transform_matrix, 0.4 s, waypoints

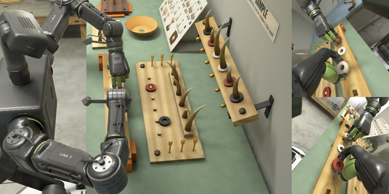R 326 -3 74, 0 1 -100, 9 100 1, 40, tips 15 18 124, 24 73 125, 6 74 125, -10 42 59, -21 40 54. L 335 168 82, 1 0 -100, -11 99 0, 39, tips 15 -19 124, 24 -73 125, 6 -72 125, -11 -43 57, -22 -42 52. Base. Camera 305 -970 1089, 10 72 -69, 99 -12 2
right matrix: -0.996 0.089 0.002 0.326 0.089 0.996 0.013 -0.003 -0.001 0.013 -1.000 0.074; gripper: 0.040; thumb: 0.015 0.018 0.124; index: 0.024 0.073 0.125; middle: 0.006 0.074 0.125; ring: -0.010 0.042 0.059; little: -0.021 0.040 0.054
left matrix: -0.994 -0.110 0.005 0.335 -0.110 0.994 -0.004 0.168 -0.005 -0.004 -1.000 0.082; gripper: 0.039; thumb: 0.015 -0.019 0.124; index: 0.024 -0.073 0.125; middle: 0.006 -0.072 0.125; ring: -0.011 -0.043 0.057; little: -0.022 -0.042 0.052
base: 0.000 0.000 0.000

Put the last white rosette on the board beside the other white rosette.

right matrix: -0.996 0.086 -0.005 0.327 0.086 0.996 0.011 -0.003 0.006 0.011 -1.000 0.073; gripper: 0.024; thumb: 0.016 0.034 0.121; index: 0.023 0.066 0.124; middle: 0.006 0.067 0.123; ring: -0.010 0.043 0.056; little: -0.022 0.042 0.052
left matrix: -0.997 -0.083 0.002 0.328 -0.083 0.996 -0.015 0.164 -0.001 -0.015 -1.000 0.074; gripper: 0.025; thumb: 0.015 -0.025 0.124; index: 0.023 -0.070 0.124; middle: 0.006 -0.070 0.124; ring: -0.011 -0.043 0.056; little: -0.022 -0.042 0.051
